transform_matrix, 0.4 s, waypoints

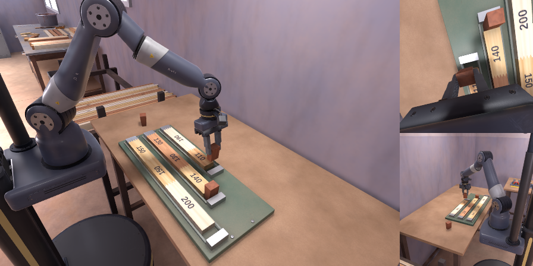R 478 -323 107, 2 -18 -98, -100 -4 -1, 35. Base. Camera 45 -805 590, 51 66 -54, 80 -60 2
matrix: 0.041 -0.999 0.016 0.478 -0.983 -0.044 -0.176 -0.323 0.177 -0.008 -0.984 0.107; gripper: 0.035
base: 0.000 0.000 0.000

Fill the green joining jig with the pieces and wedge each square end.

matrix: 0.008 -1.000 0.008 0.467 -0.983 -0.010 -0.181 -0.332 0.181 -0.007 -0.983 0.100; gripper: 0.001
